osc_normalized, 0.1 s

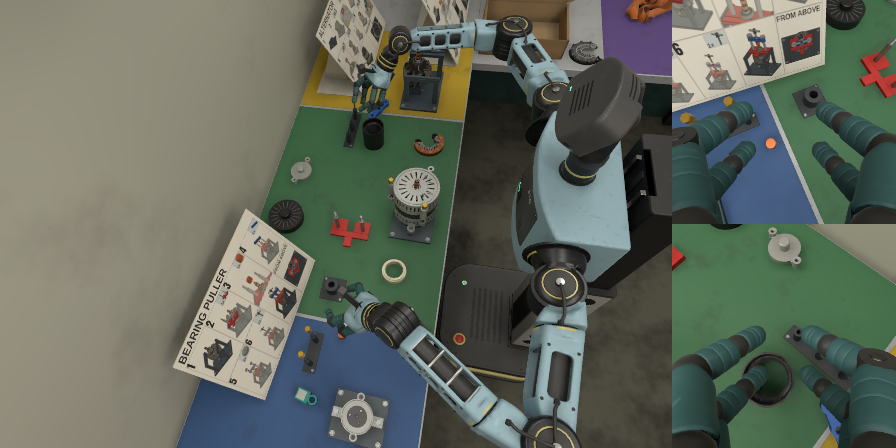R 580 -377 181, 47 41 -79, 65 -76 -1, 26, tips 19 -21 131, 19 21 131, -19 21 131, -19 -21 131. L 494 298 236, 61 -28 -74, -42 -91 0, 47, tips 19 32 131, 19 -32 131, -19 -32 131, -19 32 131. Base. Camera 333 563 1198, 21 -43 -88, -97 -22 -12

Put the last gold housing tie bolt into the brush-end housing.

[0.078, -0.114, -0.033, 0.000, -0.002, -0.073, 0.53, 0.000, 0.000, 0.000, 0.000, 0.000, 0.000, 0.000, 0.000, 0.000, 0.000, 0.000, 0.000, 0.000, 0.000, 0.000, 0.000, 0.000, 0.000, 0.15, 0.000, 0.000, 0.000, 0.000, 0.000, 0.000, 0.000, 0.000, 0.000, 0.000, 0.000, 0.000, 0.000, 0.000, 0.000]
